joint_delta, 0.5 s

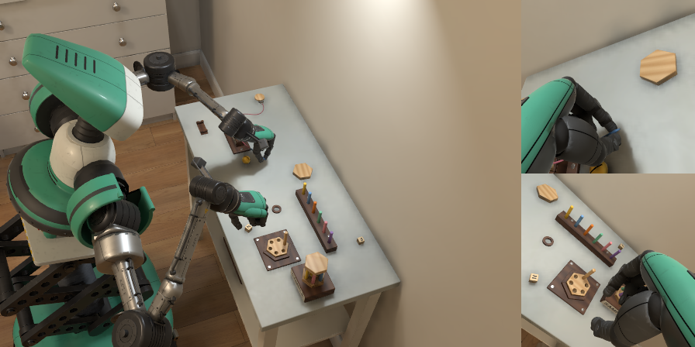R joints 148 104 -88 138 92 -93 33, 399 -342 193, 0 -1 -100, 100 0 0, 17, tips 15 25 124, 16 69 125, 6 44 74, -10 40 66, -22 39 60. L joints 107 13 -84 92 50 -95 94, 598 -55 48, 1 -7 -100, -95 -30 1, 0, tips 15 -38 124, 16 -54 125, 6 -44 71, -10 -41 63, -22 -40 57. Torso joints 94. Base. Camera 27 -1034 1298, 32 56 -76, 89 -45 4

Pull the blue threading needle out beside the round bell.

R500500500500501500500499t500500500i500499500m500500500r500500500l500500500 L473423487399465530527500t500499500i500501500m500500500r500500500l500500500 B500500500
